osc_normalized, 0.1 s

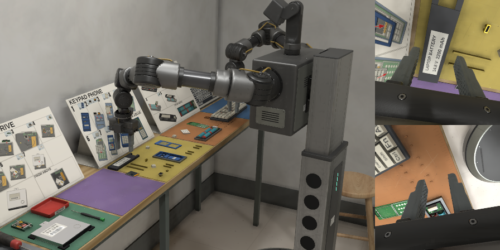R 437 -267 87, 0 0 -100, -99 10 0, 32. L 583 382 65, 0 0 -100, -99 -12 0, 52. Base. Camera -670 1820 811, 52 -79 -32, -83 -55 1

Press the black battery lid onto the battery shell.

[0.000, 0.000, 0.000, 0.000, 0.000, 0.000, 0.42, 0.000, 0.000, 0.000, 0.000, 0.000, -0.009, 0.06, 0.000, 0.000, 0.000]
